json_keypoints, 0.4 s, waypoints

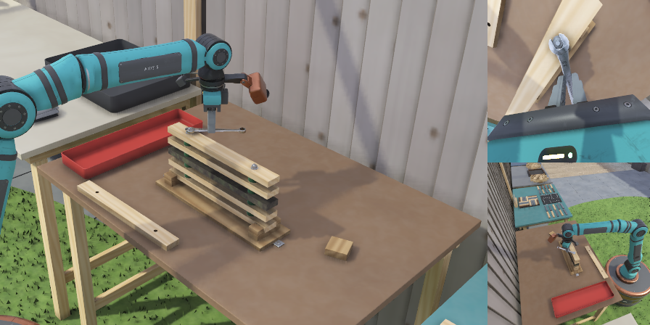R 732 -303 209, -1 0 -100, 80 59 -1, 13. Camera -587 -1222 1052, 73 45 -51, 54 -84 3
{"arm": {"points": [733.7, -302.8, 329.4, 719.0, -312.9, 209.5, 745.9, -293.1, 209.2]}}

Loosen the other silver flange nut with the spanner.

{"arm": {"points": [748.7, -283.6, 328.7, 742.0, -294.5, 208.7, 756.0, -272.2, 208.8]}}
